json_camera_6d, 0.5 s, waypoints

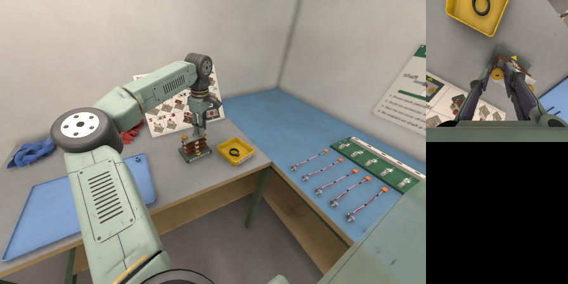R -47 -59 674, 0 75 66, -45 58 -67, 31. Base. Camera 1318, 0 -76 -65
{"arm": {"position": [-0.047, -0.059, 0.674], "rotation": [0.892, 0.299, -0.340, -0.453, 0.584, -0.674], "gripper": 0.031}, "base": [0.000, 0.000, 0.000]}

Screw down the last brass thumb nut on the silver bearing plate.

{"arm": {"position": [-0.049, -0.058, 0.675], "rotation": [0.737, -0.440, 0.514, 0.676, 0.483, -0.556], "gripper": 0.031}, "base": [0.000, 0.000, 0.000]}
